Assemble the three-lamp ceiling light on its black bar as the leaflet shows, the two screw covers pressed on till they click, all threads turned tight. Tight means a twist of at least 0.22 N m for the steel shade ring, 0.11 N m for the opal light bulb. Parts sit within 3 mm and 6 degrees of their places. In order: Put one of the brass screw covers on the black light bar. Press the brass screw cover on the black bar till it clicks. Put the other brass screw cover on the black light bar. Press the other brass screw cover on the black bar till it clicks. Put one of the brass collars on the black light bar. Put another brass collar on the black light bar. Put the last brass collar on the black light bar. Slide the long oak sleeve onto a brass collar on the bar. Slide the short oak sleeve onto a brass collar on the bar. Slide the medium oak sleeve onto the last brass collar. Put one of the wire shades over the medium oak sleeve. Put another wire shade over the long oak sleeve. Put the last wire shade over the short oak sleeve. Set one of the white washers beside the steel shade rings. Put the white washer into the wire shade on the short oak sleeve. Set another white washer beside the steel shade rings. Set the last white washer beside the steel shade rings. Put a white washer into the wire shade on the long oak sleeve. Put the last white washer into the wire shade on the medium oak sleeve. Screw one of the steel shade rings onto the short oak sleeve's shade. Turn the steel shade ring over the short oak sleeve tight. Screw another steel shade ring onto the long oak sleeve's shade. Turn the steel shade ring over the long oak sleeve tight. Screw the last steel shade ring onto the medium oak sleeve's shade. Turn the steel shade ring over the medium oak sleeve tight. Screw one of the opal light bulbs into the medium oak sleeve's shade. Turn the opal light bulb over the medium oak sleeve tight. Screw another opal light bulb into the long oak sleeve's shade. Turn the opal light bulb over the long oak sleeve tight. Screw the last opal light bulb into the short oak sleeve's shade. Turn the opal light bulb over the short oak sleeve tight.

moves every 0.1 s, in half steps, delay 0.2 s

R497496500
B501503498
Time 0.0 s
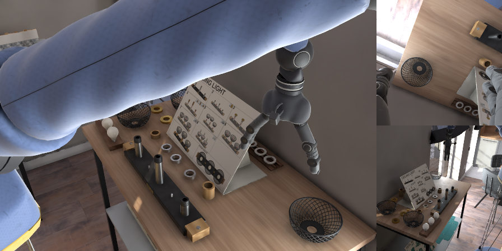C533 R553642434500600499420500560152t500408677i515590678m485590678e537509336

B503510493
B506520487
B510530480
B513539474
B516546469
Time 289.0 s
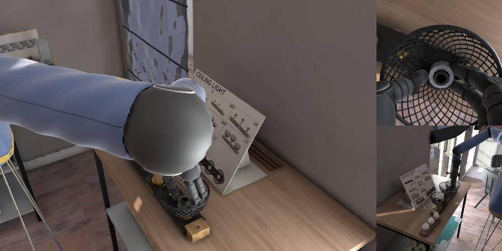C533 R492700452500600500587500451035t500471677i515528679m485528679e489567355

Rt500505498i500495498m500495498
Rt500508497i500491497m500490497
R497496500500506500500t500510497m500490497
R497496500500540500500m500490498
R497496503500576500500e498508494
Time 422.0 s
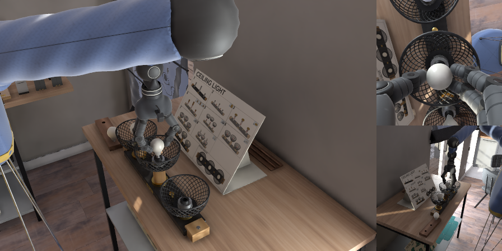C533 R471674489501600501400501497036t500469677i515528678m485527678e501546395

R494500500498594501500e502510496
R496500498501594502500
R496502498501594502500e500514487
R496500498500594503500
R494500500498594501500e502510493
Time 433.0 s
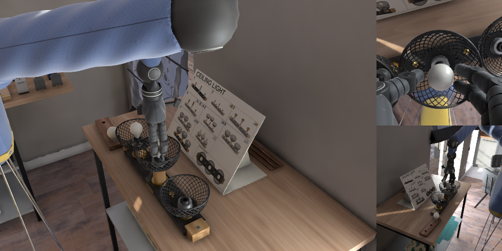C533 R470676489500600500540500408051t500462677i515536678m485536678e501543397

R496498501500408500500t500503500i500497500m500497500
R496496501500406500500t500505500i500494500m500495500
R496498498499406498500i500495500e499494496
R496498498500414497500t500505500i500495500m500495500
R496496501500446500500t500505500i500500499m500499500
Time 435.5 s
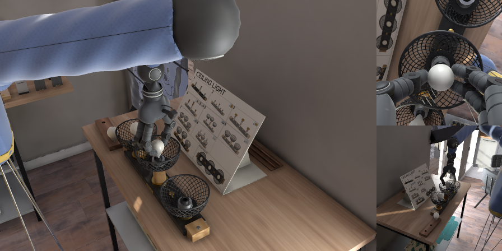C533 R471676489500600501421501439036t500471676i515530678m485529678e502546396

R496496498498592501500
R496496498500592500500
R496498498500592500500e501510489
R496496498500594500500
R494496500500594500500e501512489
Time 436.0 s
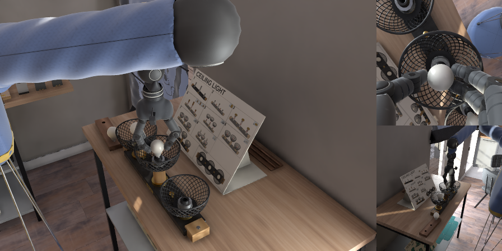C533 R472676488500600500403500523036t500470677i515529678m485529678e502548395

R494498500501592502500e498510489
R494496500501592502500
R494496500501592502500
R494498500501594502500e498510491
R494496500500594500500
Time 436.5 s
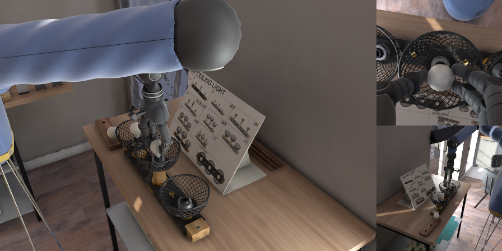C533 R471676488500600500466500594036t500470677i515529678m485529678e502551394

R493496501500592500500
R493498501501592502500e498512489
R493496501501594502500
R493496501501586502500t500507498i500496499m500495499
R494496502500552500500t500502500i500498500m500498500
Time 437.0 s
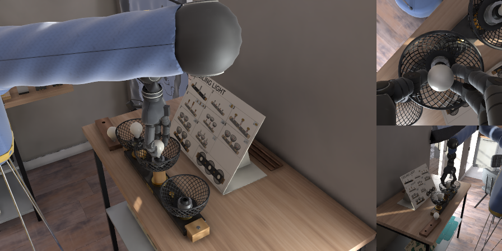C533 R471676488500600499544501590036t500471676i515529678m485529678e502552394

R494496502500518500500t500499500i500501500m500501500
Rt500497500i500502500m500502500
R497498503502492499500t500496500i500503500m500503500
R498498501502460499500t500496500i500504500m500504500e496494495
R497498500500424500500t500495500i500504500m500505500
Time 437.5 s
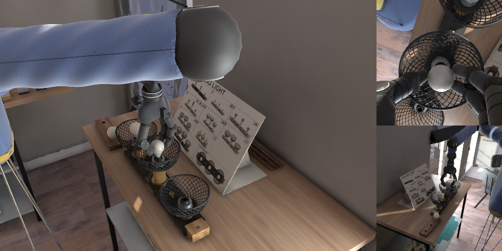C533 R470676488500600500560500580042t500467677i515532678m485532678e502553393

R497496500500408500500t500496500
R500496500499406498500e500498494
R500498500499406498500i500501500e500494497
R498498501500406500500
R498498501500408500500e498494494
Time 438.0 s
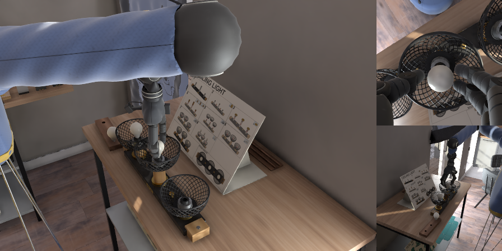C533 R471676488500600500486500599050t500463677i515536678m485536678e502551394

R498496501499408498500
R497496503499406498500
R497498503500406500500e497496497
R498498501500408500500
R497496503502406499500e498496494
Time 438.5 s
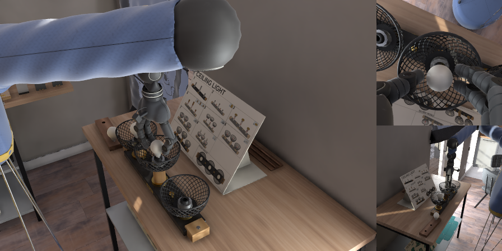C533 R471676488500600499414500551051t500463677i515536678m485536678e502549395

R497496503502406499500
R497498503499408498500e500496497
R497498503499408498500
R497496503500408500500e498492494
R496496501500408500500
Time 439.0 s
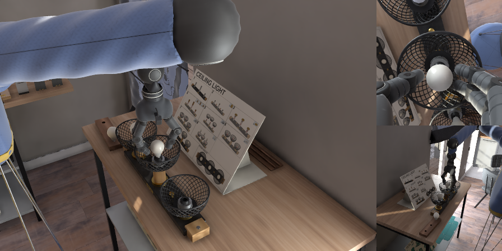C533 R471676489500600500407500464051t500463677i515536678m485536678e502547396

R494498502500406500500
R494498502499406498500e500496497
R497498503500406497500
R496496501500406500500e498492494
R494496500500408500500
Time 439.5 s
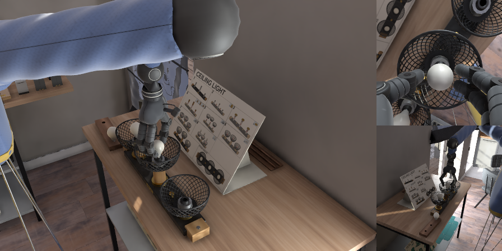C533 R471676489500600500470500404051t500463677i515536678m485536678e502545397

R496496501500408500500t500502500i500499500m500498500e498494494
R496498501500408500500t500505499i500496499m500496499
R497498500500406500500t500505500i500495500m500494500e497494497
R496498498500406500500t500505500i500495500m500494500
R496496501502408499500t500504500i500496500m500495500
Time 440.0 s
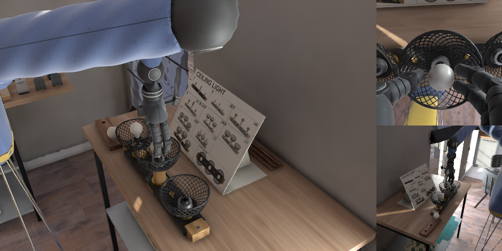C533 R471676489499600500563500423043t500467676i515532678m485532678e501542398

R496498501502430499500t500505500i500495500m500495500e497498497
R497498500499468498500t500505500i500499500m500499500
R496496501500492500500t500501500m500499500
Rt500504499i500497499m500497499
R497498500500500500500t500507498i500493498m500493498
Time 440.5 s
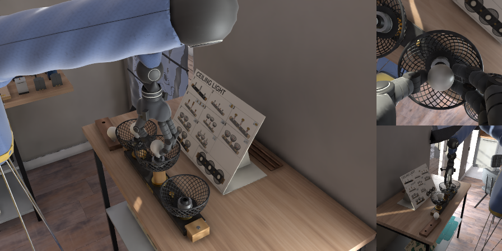C533 R470676489500600501589501455038t500470677i515531678m485531679e501541398

Rt500508497i500492498m500491498
R497498503500522500500t500511496i500490497m500490497
R497496503500560500500t500512496m500490497
R497496503500584500500t500512496i500490497m500489497e500510494
R497496503500592500500
